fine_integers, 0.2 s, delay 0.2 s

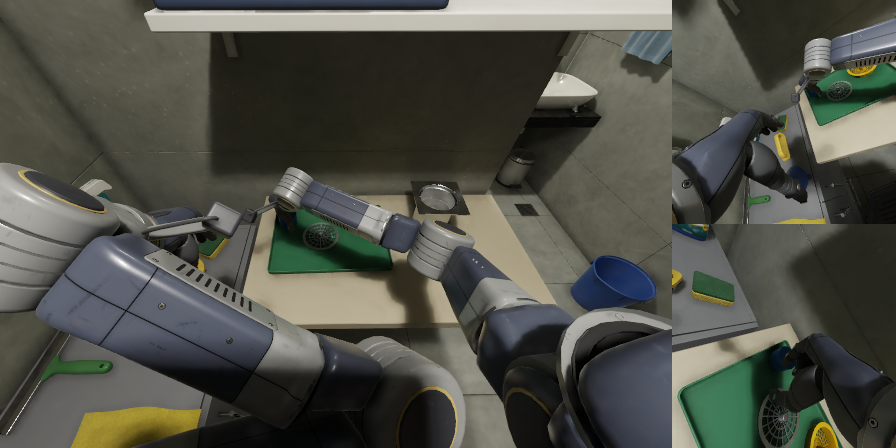R 637 11 100, 4 -10 -99, 94 35 0, 25, tips 15 19 125, 15 75 126, 6 43 74, -10 40 66, -21 40 59. L 361 128 327, 0 0 -100, -100 0 0, 96, tips 15 12 123, 21 -106 124, 4 -106 125, -13 -107 122, -28 -104 102. Base. Camera 110 -18 658, 65 -14 -75, -22 -98 0
63663,1144,10000,17368,25112,-850,2503,1499,1910,12460,1487,7489,12578,638,4338,7403,-992,4032,6583,-2112,3953,5946,36129,12790,32749,22211,-22214,-39,9600,1507,1200,12308,2109,-10567,12423,401,-10620,12530,-1253,-10690,12154,-2813,-10438,10222,0,0,0

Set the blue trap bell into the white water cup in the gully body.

64391,1140,11113,17367,25119,-871,1751,1499,2460,12460,1487,6839,12578,636,4353,7380,-996,4102,6571,-2084,3958,5958,36262,12828,32719,22205,-22215,-36,9600,1507,1200,12308,2109,-10566,12423,401,-10620,12530,-1253,-10690,12154,-2813,-10438,10222,0,0,0
